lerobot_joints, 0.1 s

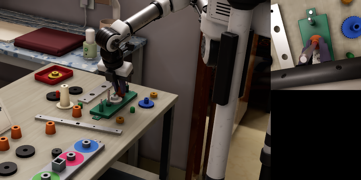R joints 45 104 -106 130 -99 90 157, 619 18 47, 12 -37 -92, -96 -29 0, 15. Torso joints 622. Base. Camera -397 1015 716, 62 -66 -43, -71 -70 4
{"j1.pos": 45.5, "j2.pos": 104.1, "j3.pos": -105.8, "j4.pos": 129.6, "j5.pos": -98.5, "j6.pos": 89.9, "j7.pos": 156.6, "grip.pos": 14, "t1.pos": 622.5, "forward.pos": 0.0, "left.pos": 0.0, "turn_left.pos": 0.0}

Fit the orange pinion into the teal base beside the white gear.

{"j1.pos": 45.3, "j2.pos": 104.0, "j3.pos": -105.9, "j4.pos": 129.6, "j5.pos": -98.6, "j6.pos": 89.8, "j7.pos": 156.8, "grip.pos": 26, "t1.pos": 622.2, "forward.pos": 0.0, "left.pos": 0.0, "turn_left.pos": 0.0}
